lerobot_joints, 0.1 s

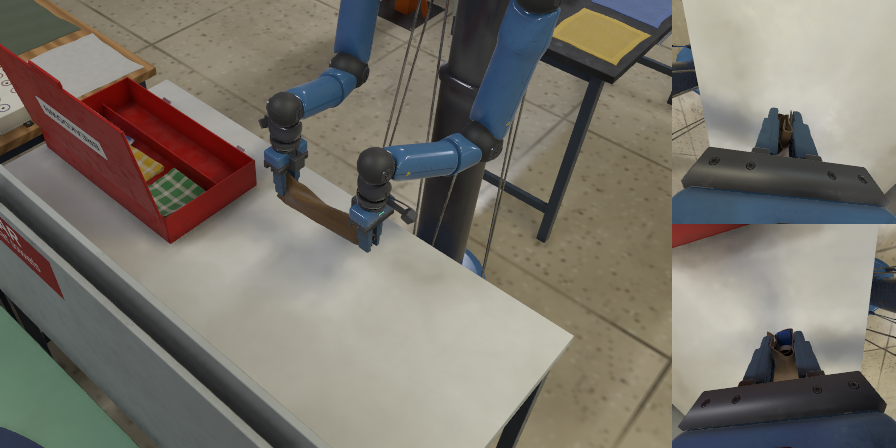R joints -15 7 105 0 -111 -74, 456 -119 152, 0 0 -100, -100 2 0, 30. L joints -11 6 105 0 -111 -80, 459 140 152, 0 0 -100, 100 -2 0, 19. Torso joints 827. Base. Camera 1305 775 1305, -52 -45 -72, -67 74 3
{"right_j1.pos": -14.5, "right_j2.pos": 6.5, "right_j3.pos": 104.8, "right_j4.pos": -0.1, "right_j5.pos": -111.2, "right_j6.pos": -74.3, "right_grip.pos": 32, "left_j1.pos": -11.3, "left_j2.pos": 6.3, "left_j3.pos": 105.2, "left_j4.pos": 0.1, "left_j5.pos": -111.5, "left_j6.pos": -79.6, "left_grip.pos": 20, "t1.pos": 826.6, "forward.pos": 0.0, "left.pos": 0.0, "turn_left.pos": 0.0}

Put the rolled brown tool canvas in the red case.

{"right_j1.pos": -14.4, "right_j2.pos": 6.4, "right_j3.pos": 105.2, "right_j4.pos": 0.0, "right_j5.pos": -111.4, "right_j6.pos": -74.3, "right_grip.pos": 22, "left_j1.pos": -11.3, "left_j2.pos": 6.3, "left_j3.pos": 105.4, "left_j4.pos": 0.2, "left_j5.pos": -111.7, "left_j6.pos": -79.7, "left_grip.pos": 10, "t1.pos": 826.9, "forward.pos": 0.0, "left.pos": -7.6, "turn_left.pos": 0.0}
